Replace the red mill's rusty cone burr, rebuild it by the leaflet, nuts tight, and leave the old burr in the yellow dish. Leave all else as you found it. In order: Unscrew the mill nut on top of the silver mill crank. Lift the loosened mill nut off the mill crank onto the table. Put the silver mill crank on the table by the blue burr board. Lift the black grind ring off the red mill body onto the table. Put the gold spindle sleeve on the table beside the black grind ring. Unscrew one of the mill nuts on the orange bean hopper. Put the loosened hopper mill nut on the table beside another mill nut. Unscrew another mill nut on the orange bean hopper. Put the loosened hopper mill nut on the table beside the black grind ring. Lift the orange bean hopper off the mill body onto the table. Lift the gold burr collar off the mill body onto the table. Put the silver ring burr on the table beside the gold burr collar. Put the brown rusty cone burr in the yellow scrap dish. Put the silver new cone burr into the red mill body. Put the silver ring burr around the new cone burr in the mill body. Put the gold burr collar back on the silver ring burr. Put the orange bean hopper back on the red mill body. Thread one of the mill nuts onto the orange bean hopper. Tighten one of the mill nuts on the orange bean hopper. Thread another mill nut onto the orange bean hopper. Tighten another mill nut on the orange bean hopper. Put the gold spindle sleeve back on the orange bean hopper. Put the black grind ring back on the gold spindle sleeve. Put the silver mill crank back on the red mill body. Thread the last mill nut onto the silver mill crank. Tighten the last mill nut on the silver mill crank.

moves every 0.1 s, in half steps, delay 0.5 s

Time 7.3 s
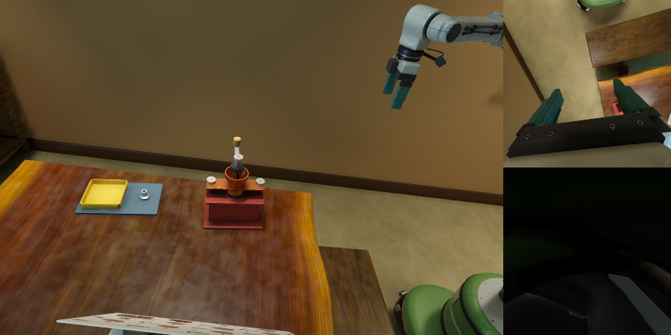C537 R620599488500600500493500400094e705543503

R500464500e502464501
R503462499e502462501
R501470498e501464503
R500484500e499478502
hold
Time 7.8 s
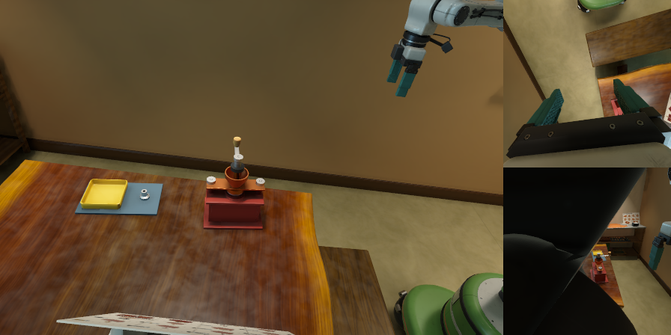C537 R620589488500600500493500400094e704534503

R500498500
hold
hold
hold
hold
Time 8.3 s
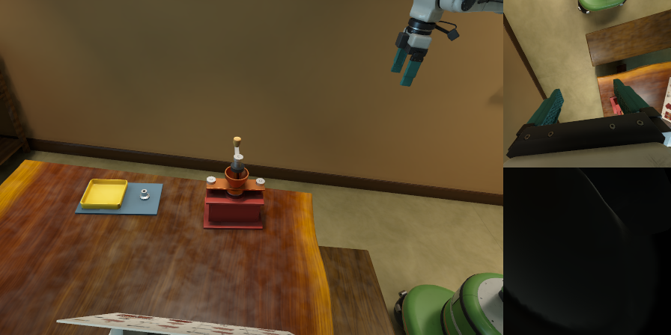C537 R620582488500600500493500400094e704527503

B500497502
B501492505
B501488508
B501485510
B502481512
B502477515
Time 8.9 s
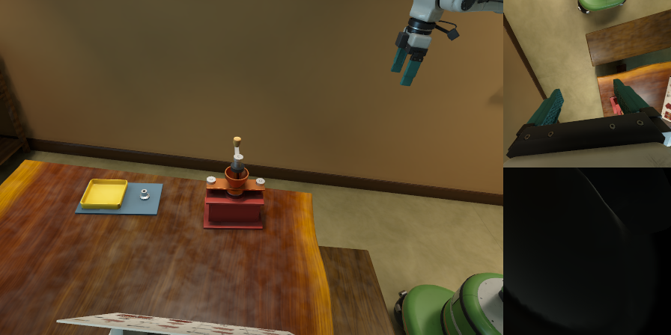C537 R620582488500600500493500400094e704527504

B503473518
B503470520
B503466522
B504462524
B505459527
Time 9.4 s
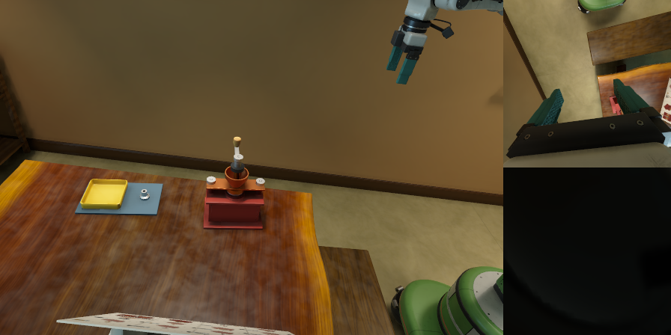C537 R616582491500600500497500400094e700527510

B505457529
B505454530
B505451532
B506449534
B506447535
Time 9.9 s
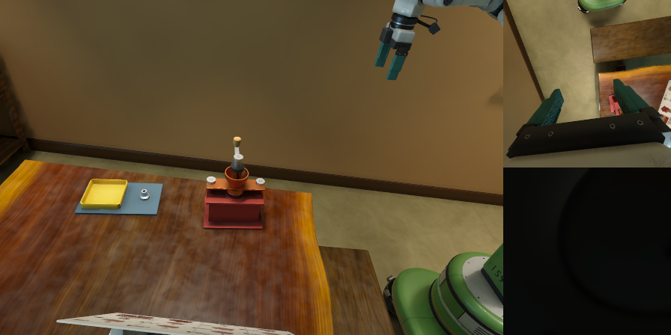C537 R609582497500600500506500400094e690527524

B506445536
B507443537
B507442538
B507441539
B507440539
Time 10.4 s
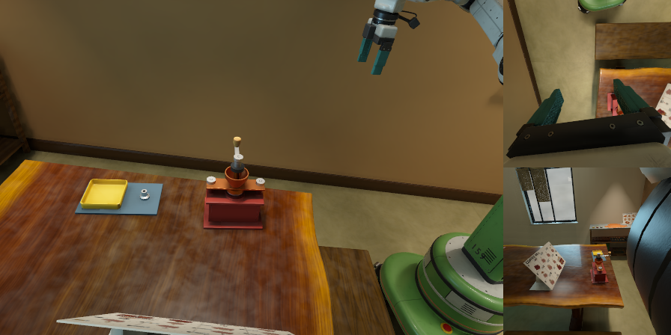C537 R597582504500600500518500402094e675527541

B507439540
B507439540
B507439540
B507439540
B507440539
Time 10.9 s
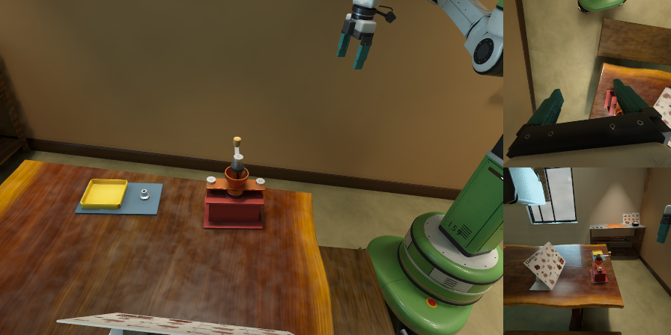C537 R582582511500600500532500405094e654527559

B507441538
B507442538
B507443537
B507445536
B506447535
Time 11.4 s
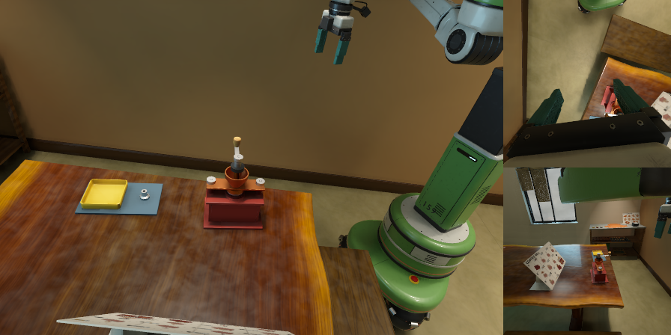C537 R566582516500600500547500411094e630527574

B505449534
B505451532
B505454530
B505457528
B505460526
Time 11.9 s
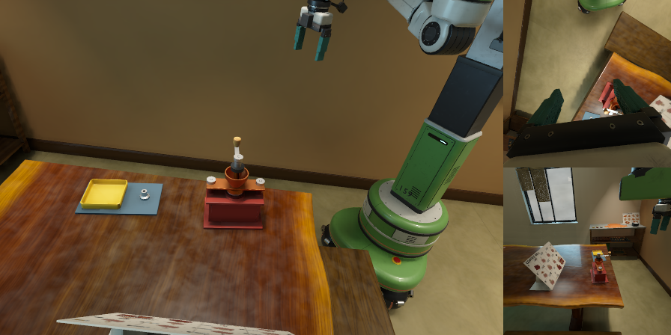C537 R551582518500600500558500419094e606527584

B504463525
B503466523
B503469520
B503473517
B503477515
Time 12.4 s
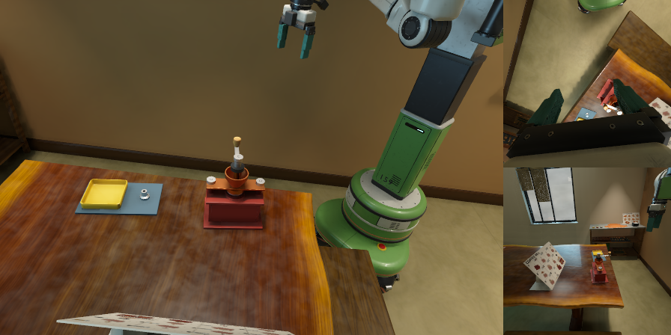C537 R538582518500600500567500426094e585527590

B502481512
B501485510
B501489507
B501493504
hold
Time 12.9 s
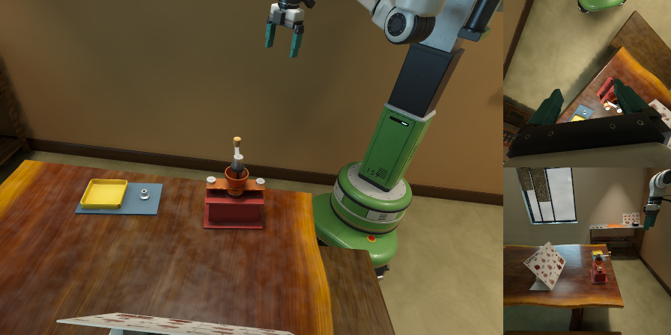C537 R530582517500600500573500431094e572527592

B501497501
B504494502
B507490502
B510485503
B513480504
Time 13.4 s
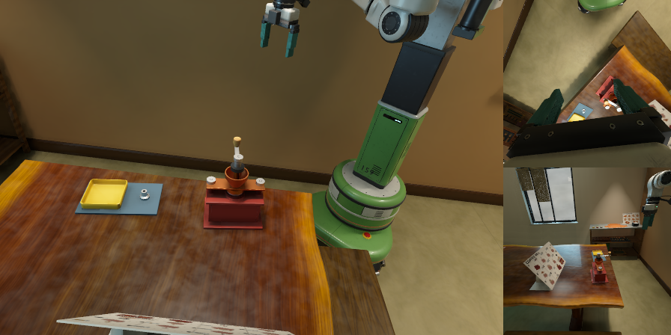C537 R528582517500600500574500433094e567527593

B516476504
B520472505
B522467507
B525463508
B527459508
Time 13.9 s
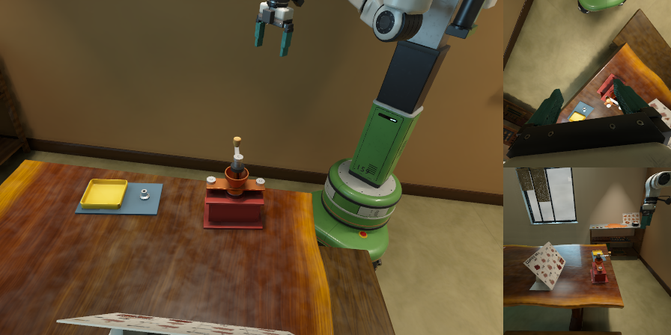C537 R520582517500600500575500434094e559527593

B530456508
B532453509
B534450510
B536447510
B537445511
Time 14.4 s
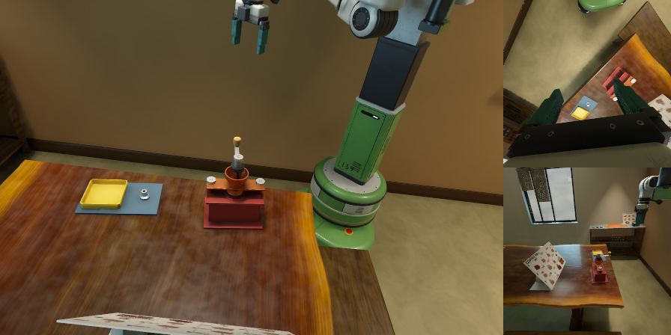C537 R500582516500600500576500436094e537527593

B538443511
B539442511
B541441512
B541440512
B541439512
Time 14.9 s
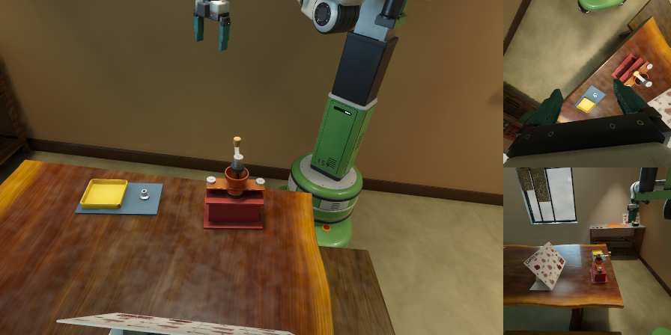C537 R469582513500600500579500439094e503527592

B541439512
B541439512
B541440512
B540441511
B539443511
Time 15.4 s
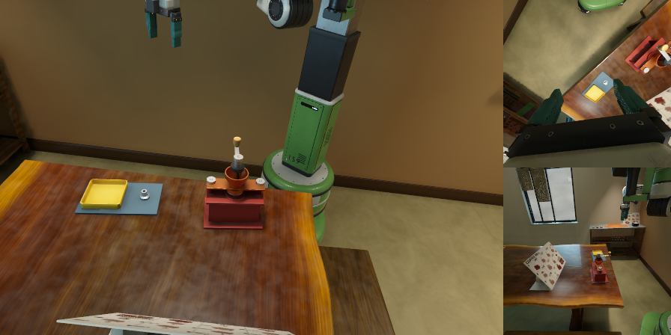C537 R433582509500600500582500442094e463527590

B538445511
B537446510
B535448510
B533451510
B531455509
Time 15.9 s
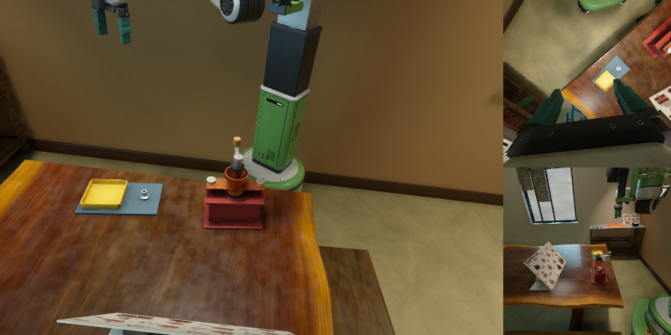C537 R397582503500600500584500446094e424527585

B528458508
B526461508
B523465507
B520470506
B518474505
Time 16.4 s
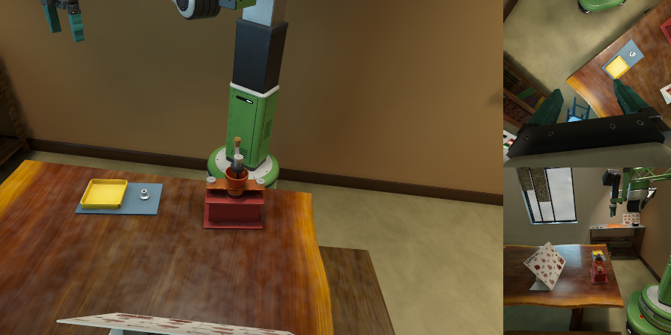C537 R367582497500600500586500449094e391527580

B515478504
B512482503
B509487503
B505492502
B502496500
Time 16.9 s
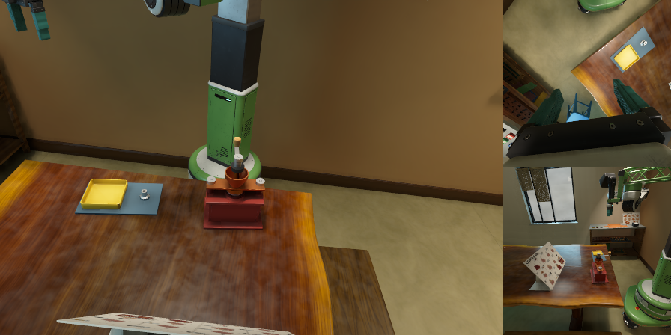C537 R348582492500600500587500451094e370527576

hold
hold
hold
hold
R497502477500500500497
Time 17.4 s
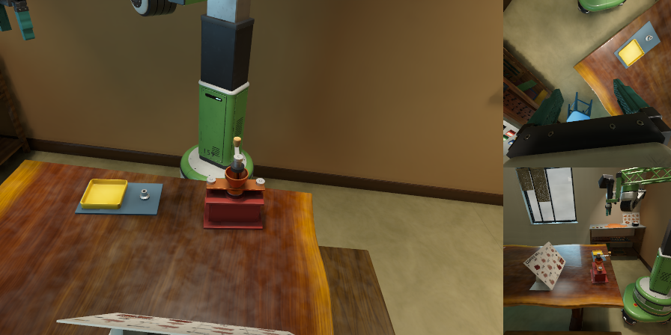C537 R341582491500600500588500452094e362527574

R493504448497498501490
R488506412494496503500
R486506386489494507483e449508420
R495508364481492510500e449512411
R505510351475488511492e453520409
R518510347472486512500e457528406
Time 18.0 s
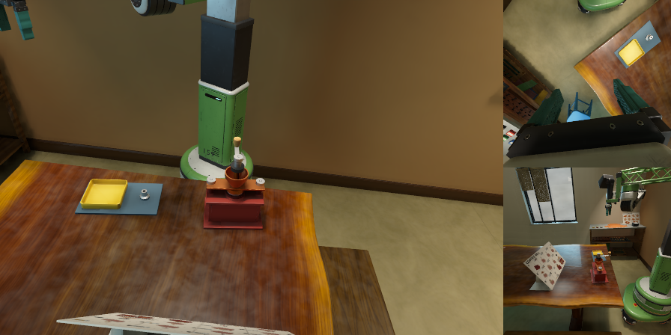C537 R341582488500600500588500452094e359527570

R530510347472486512491e462530405
R544508350471488511500e469530404
R555508354471488511492
R567506359471486511500
R577506364470486508492e488536401
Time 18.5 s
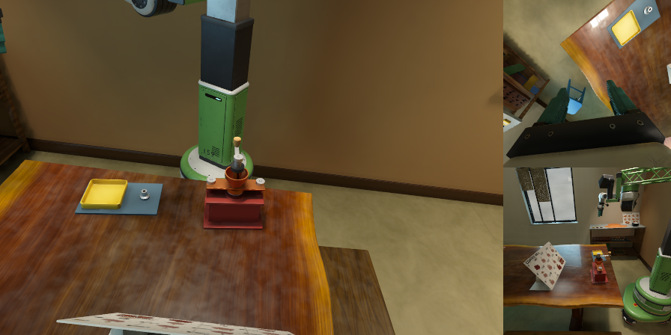C537 R339584455493599485591500459067e346531547

R586504369470486508500e494536402
R594504376470486508500e499542401
R603506384470486508500e506552397
R609504390469486505500e516552396
R617504399469486505500e523556396
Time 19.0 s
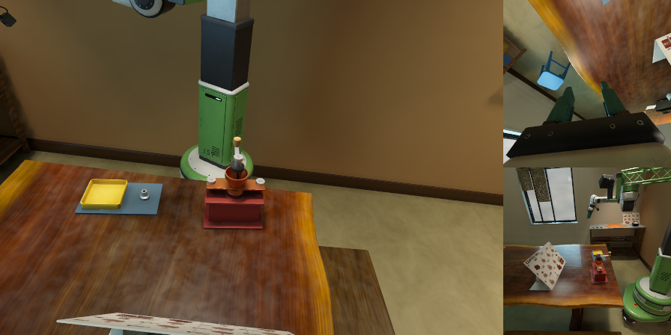C537 R352587417488591461595500470046e340539521

R624504407469486505500e531558398
R633502420468488503500e538560402
R635502432471488502500e544558407
R631504448476490502500e551554411
R619502462481492501500e552544421
